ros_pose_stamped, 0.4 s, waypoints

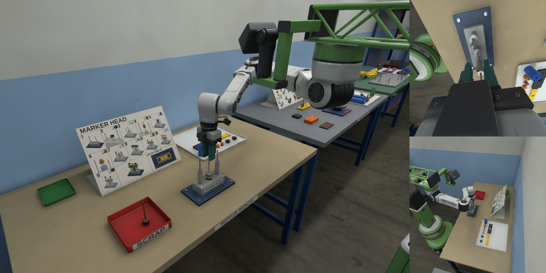R 609 287 969, 0 0 -100, 99 15 0, 27. Base. Camera -83 773 1484, 74 -50 -45, -56 -83 0
pose: {position: {x: 0.6093, y: 0.2873, z: 0.9688}, orientation: {x: -0.653, y: -0.757, z: 0.000, w: 0.001}}
gripper: {position: 0.0272}
base: {forward: 0.0000, left: 0.0000, turn_left: 0.000}

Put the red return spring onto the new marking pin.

pose: {position: {x: 0.6120, y: 0.2840, z: 0.9964}, orientation: {x: -0.653, y: -0.757, z: -0.001, w: 0.002}}
gripper: {position: 0.0288}
base: {forward: 0.0000, left: -0.0002, turn_left: 0.000}
